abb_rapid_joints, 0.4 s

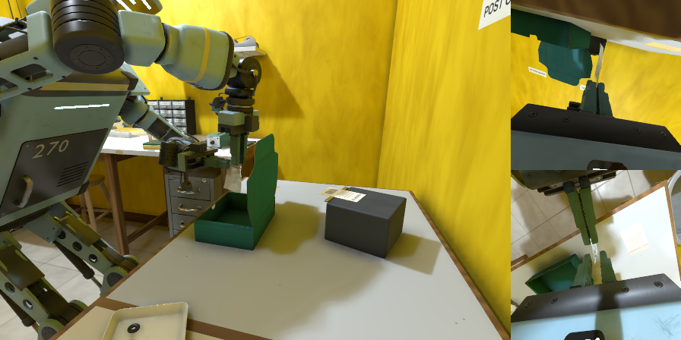R joints 145 -5 -115 61 125 -79 77, 564 57 867, -7 3 -100, 33 95 1, 16. L joints 71 38 -69 132 -33 -61 74, 527 68 850, 94 -34 -1, 34 94 0, 2. Torso joints 282. Base. Camera 763 -614 1028, -22 94 -26, 97 22 0
T_ROB_R: MoveAbsJ [145.2,-5.1,-114.6,61.2,125.3,-79.1,76.8], vmax, fine, tool0;
T_ROB_R: g_MoveTo 16.0;
T_ROB_L: MoveAbsJ [71.0,37.9,-68.6,131.6,-32.9,-61.5,73.8], vmax, fine, tool0;
T_ROB_L: g_MoveTo 1.5;
Set_torso [281.8];
Set_base [0.0,0.0,0.0];

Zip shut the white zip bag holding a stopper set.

T_ROB_R: MoveAbsJ [146.9,-4.5,-116.2,69.2,121.7,-73.9,83.0], vmax, fine, tool0;
T_ROB_L: MoveAbsJ [71.0,37.8,-68.6,131.6,-32.9,-61.5,73.8], vmax, fine, tool0;
T_ROB_L: g_MoveTo 0.3;
Set_base [0.1,-0.1,0.0];
